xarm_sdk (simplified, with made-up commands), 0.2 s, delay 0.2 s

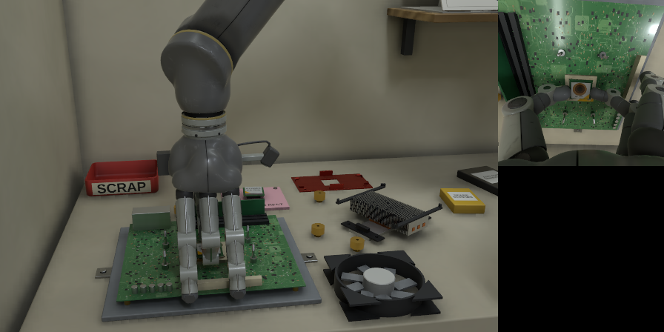R 608 173 29, 0 0 -100, -64 77 0, 32, tips 0 -29 158, 30 108 169, 0 26 160, -30 108 170. Base. Camera 202 707 398, 50 -80 -34, -85 -53 0
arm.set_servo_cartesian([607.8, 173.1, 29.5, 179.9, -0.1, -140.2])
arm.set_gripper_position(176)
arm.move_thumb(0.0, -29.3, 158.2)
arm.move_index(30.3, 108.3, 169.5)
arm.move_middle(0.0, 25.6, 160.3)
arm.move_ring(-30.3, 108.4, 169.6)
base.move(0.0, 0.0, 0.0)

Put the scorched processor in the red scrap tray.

arm.set_servo_cartesian([608.9, 172.8, 59.5, 179.7, 0.1, -140.2])
arm.set_gripper_position(95)
arm.move_thumb(0.0, -25.5, 156.8)
arm.move_index(30.3, 105.4, 171.0)
arm.move_middle(0.0, 20.9, 158.8)
arm.move_ring(-30.3, 101.6, 173.4)
base.move(-0.1, 0.0, 0.0)
